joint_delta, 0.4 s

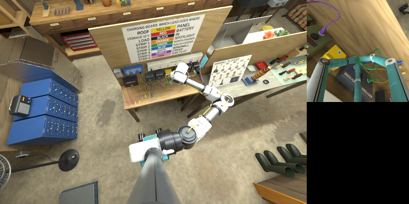R joints 68 69 -66 122 71 -81 -60, 580 -323 168, 35 7 -93, -35 93 -6, 6, tips 0 -6 197, 10 5 198, -10 5 198. Torso joints 428. Base. Camera 38 -24 1048, 37 -9 -93, -24 -97 0

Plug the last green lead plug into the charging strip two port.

R492543472560292622058508t500500501i473496489m527496489 B500500500
